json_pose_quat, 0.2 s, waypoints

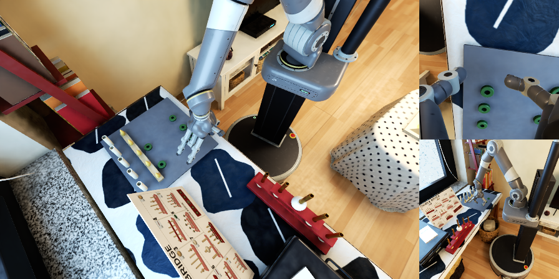R 469 -177 99, 0 0 -100, 99 -15 0, 58, tips 0 -48 174, 30 125 157, 0 33 160, -30 125 157. Base. Camera 792 99 831, -39 -30 -87, -55 83 -4
{"arm": {"position": [0.469, -0.177, 0.099], "rotation": [0.002, -0.759, -0.651, -0.001], "gripper": 0.058, "thumb": [0.000, -0.048, 0.174], "index": [0.030, 0.125, 0.157], "middle": [0.000, 0.033, 0.160], "ring": [-0.030, 0.125, 0.157]}, "base": [0.000, 0.000, 0.000]}

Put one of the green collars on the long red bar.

{"arm": {"position": [0.461, -0.236, 0.084], "rotation": [0.000, -0.760, -0.650, 0.000], "gripper": 0.045, "thumb": [0.000, -0.036, 0.158], "middle": [0.000, 0.031, 0.160], "ring": [-0.030, 0.124, 0.156]}}
